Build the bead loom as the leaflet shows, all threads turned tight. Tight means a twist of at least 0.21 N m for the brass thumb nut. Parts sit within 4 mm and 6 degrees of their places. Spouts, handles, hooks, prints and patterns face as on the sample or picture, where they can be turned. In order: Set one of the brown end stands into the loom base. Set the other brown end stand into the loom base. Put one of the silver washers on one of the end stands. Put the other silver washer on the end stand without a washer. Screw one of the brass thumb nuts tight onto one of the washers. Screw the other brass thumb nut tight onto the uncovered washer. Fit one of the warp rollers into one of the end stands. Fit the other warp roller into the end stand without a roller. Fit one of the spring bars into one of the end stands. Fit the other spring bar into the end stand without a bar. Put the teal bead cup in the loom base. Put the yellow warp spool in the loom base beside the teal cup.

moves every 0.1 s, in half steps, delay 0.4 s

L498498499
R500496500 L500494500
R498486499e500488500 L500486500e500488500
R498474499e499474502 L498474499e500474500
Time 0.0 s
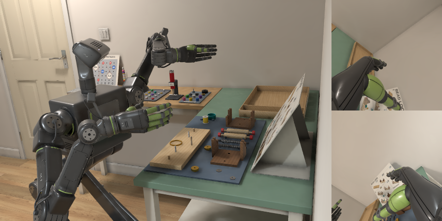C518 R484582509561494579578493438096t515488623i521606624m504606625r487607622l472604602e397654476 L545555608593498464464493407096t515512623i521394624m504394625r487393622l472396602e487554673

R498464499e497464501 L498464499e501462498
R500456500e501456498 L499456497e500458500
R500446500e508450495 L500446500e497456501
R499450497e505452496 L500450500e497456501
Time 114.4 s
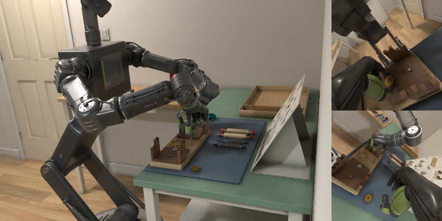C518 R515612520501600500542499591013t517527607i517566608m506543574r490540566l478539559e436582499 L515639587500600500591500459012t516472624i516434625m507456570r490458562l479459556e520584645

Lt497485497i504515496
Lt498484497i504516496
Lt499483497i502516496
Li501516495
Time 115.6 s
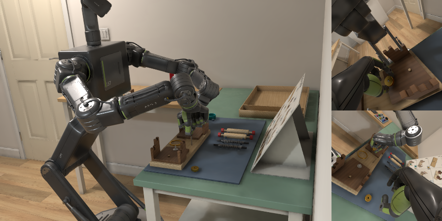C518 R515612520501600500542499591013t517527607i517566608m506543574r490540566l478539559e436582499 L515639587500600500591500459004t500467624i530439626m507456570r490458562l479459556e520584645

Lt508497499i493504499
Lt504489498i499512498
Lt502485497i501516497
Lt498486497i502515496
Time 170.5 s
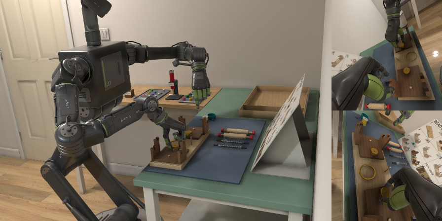C518 R500637553502600501590498543014t515526625i515565626m507545569r490542562l479541556e415601500 L528612598500600500506500600019t515477624i515429626m506457574r490460566l478461560e520570696

Rt485508500i515492500
Rt493510499i507491499
Rt502512499i498489498
Rt509513499i492487497
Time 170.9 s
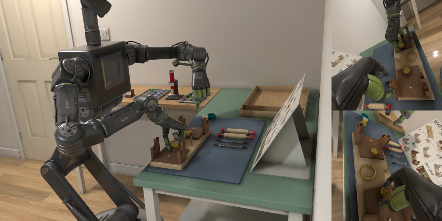C518 R500637553502600501590498543018t509523625i521568626m507545569r490542562l479541556e415601500 L527612598500600500506500600019t515477624i515429626m506457574r490460566l478461560e520570696

Rt512508500
hold
Rt512507499i495492497
Rt512508498i494492496
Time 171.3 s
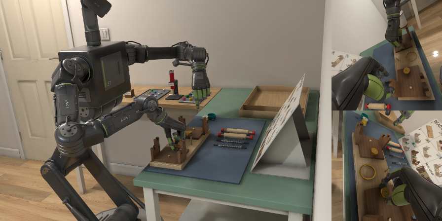C518 R500637553502600501590498543002t499533624i530557625m507545569r490542562l479541556e415601500 L527612598500600500506500600019t515477624i515429626m506457574r490460566l478461560e520570696

Rt512509498i493492496
Rt513509497i493492496
Rt513510497i493491496
Rt512512496i494490496
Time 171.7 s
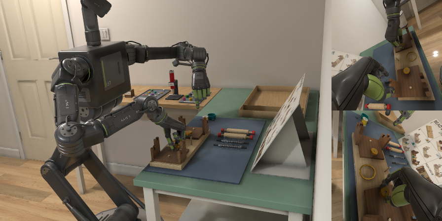C518 R500637553502600501590498543005t502531625i528558626m507545569r490542562l479541556e415601500 L527612598500600500506500600019t515477624i515429626m506457574r490460566l478461560e520570696

Rt510513496
Rt504500500i497501500
Rt502497500i498503500
Rt501495500i499505500
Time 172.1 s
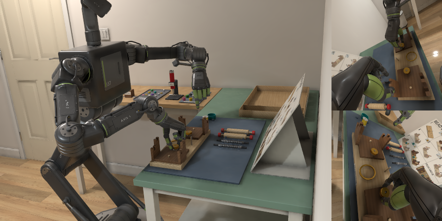C518 R500637553502600501590498543011t510527625i519563626m507545569r490542562l479541556e415601500 L528612598500600500506500600019t515477624i515429626m506457574r490460566l478461560e520570696

Rt499496500i501503500
Rt492498500i507501500
Rt485503500i513496500
Rt483508500i515493500
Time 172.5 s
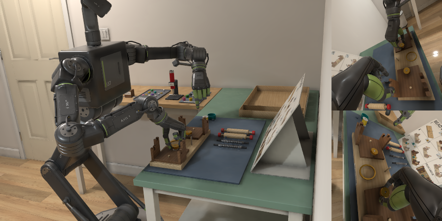C518 R500637553502600501590498543015t515525625i515566626m507545569r490542562l479541556e415601500 L527612598500600500506500600019t515477624i515429626m506457574r490460566l478461560e520570696

Rt489509499i510492499
Rt499511499i502491498
Rt507512499i495488497
Rt511512499i493487497
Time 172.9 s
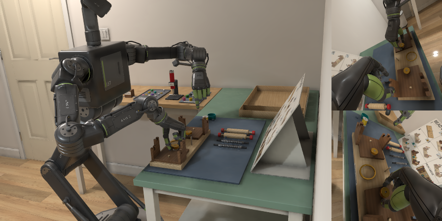C518 R500637553502600501590498543017t505524625i524567626m507545569r490542562l479541556e415601500 L528612598500600500506500600019t515477624i515429626m506457574r490460566l478461560e520570696

Rt512508500i495492498
Ri495492498
Rt512507499i494493497
Rt512508498i493493496
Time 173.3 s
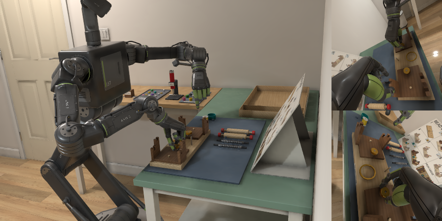C518 R500637553502600501590498543002t499533624i529557625m507545569r490542562l479541556e415601500 L527612598500600500506500600019t515477624i515429626m506457574r490460566l478461560e520570696

Rt513509497i493492496
Rt513510497i493491496
Rt512512496i494490496
Rt511513496
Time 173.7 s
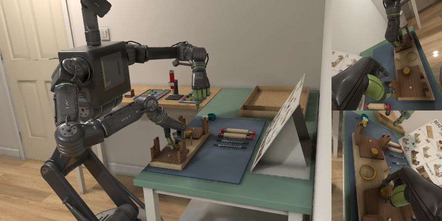C518 R500637553502600501590498543007t504530625i526560626m507545569r490542562l479541556e415601500 L527612598500600500506500600019t515477624i515429626m506457574r490460566l478461560e520570696

hold
Rt503499500i498502500
Rt501495500i498504500
Ri499505500
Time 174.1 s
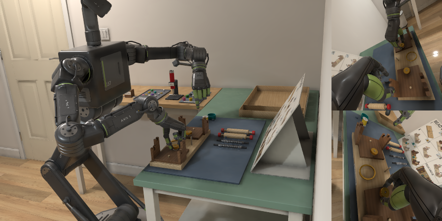C518 R500637553502600501590498543012t512527625i518563626m507545569r490542562l479541556e415601500 L528612598500600500506500600019t515477624i515429626m506457574r490460566l478461560e520570696

Rt495497500i504503500
Rt488501500i511499500
Rt483506500i515494500
Rt486508500i514492500
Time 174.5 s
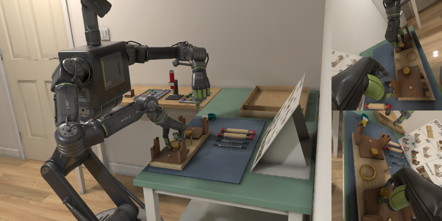C518 R500637553502600501590498543016t515525625i515567626m507545569r490542562l479541556e415601500 L527612598500600500506500600019t515477624i515429626m506457574r490460566l478461560e520570696

Rt495510499i506491499
Rt504512499i497489498
Rt510513499i492487497
Rt512508500
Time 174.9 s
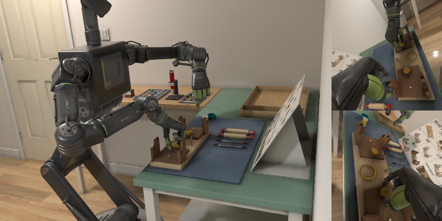C518 R500637553502600501590498543014t501525625i528565626m507545569r490542562l479541556e415601500 L528612598500600500506500600019t515477624i515429626m506457574r490460566l478461560e520570696

Ri495492497
Rt511507499i495492497
Rt512508498i494493496
Rt512509497i493492496
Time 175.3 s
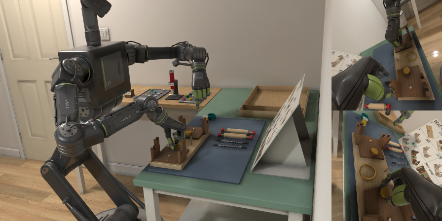C518 R500637553502600501590498543003t500533625i529557625m507545569r490542562l479541556e415601500 L527612598500600500506500600019t515477624i515429626m506457574r490460566l478461560e520570696

Rt513510497i493492496
Rt512511496i493491496
Rt511512496i494489496
Rt510513496
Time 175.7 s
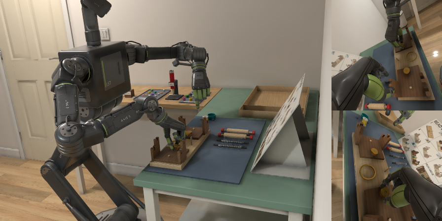C518 R500637553502600501590498543007t504530625i526559626m507545569r490542562l479541556e415601500 L527612598500600500506500600019t515477624i515429626m506457574r490460566l478461560e520570696

R497498501t504499500i497501500
Rt502497500i499504500
Rt501495500i500505500
Rt497496500i502503500
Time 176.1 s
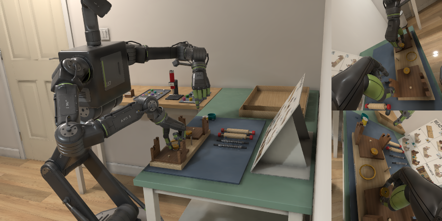C518 R500637553502600501590498543012t513527624i516564626m507545569r490542562l479541556e415601500 L528612598500600500506500600019t515477624i515429626m506457574r490460566l478461560e520570696

Rt490499500i508500500
Rt484505500i514496500
Rt484509500i515492500
Rt491509500i509491500
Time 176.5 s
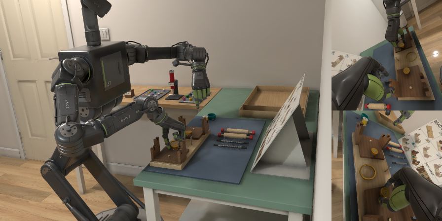C518 R500637553502600501590498543019t516523624i515568626m507545569r490542562l479541556e415601500 L527612598500600500506500600019t515477624i515429626m506457574r490460566l478461560e520570696

Rt500511499i500490498
Rt509512499i494488497
Rt510512499i492488496
Rt511507500i494492498
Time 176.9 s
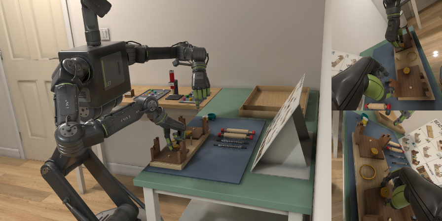C518 R500637553502600501590498543011t499528625i531563626m507545569r490542562l479541556e415601500 L528612598500600500506500600019t515477624i515429626m506457574r490460566l478461560e520570696

Rt512507499i495492497
Rt513507499i495492497
Rt513508498i494492496
Rt513509497i493492496
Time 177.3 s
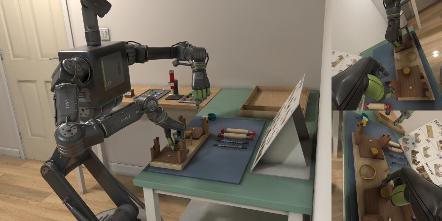C518 R500637553502600501590498543002t500533624i528557625m507545569r490542562l479541556e415601500 L527612598500600500506500600019t515477624i515429626m506457574r490460566l478461560e520570696

Rt513510497i493491496
Rt512512496i494490496
Rt510513496i495489496
hold
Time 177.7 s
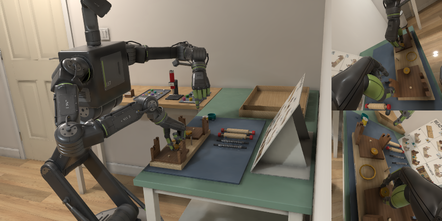C518 R500637553502600501590498543008t505529625i525560626m507545569r490542562l479541556e415601500 L528612598500600500506500600019t515477624i515429626m506457574r490460566l478461560e520570696

Rt503498500i498502500
Rt501495500i499505500
Rt499495500i500504500
Rt493497500i506502500
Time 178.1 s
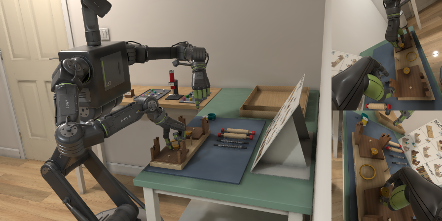C518 R500637553502600501590498543012t514527625i516564626m507545569r490542562l479541556e415601500 L527612598500600500506500600019t515477624i515429626m506457574r490460566l478461560e520570696

Rt486502500i512498500
Rt483507500i515493500
Rt488509500i512492500
Rt497510500i504491499
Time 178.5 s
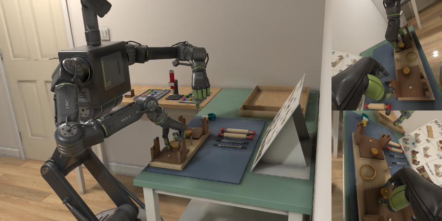C518 R500637553502600501590498543018t515523625i515568626m507545569r490542562l479541556e415601500 L527612598500600500506500600019t515477624i515429626m506457574r490460566l478461560e520570696

Rt506512499i496489497
Rt510513499i492487496
Rt511508500i494491498
R499498502t512507500i495492498
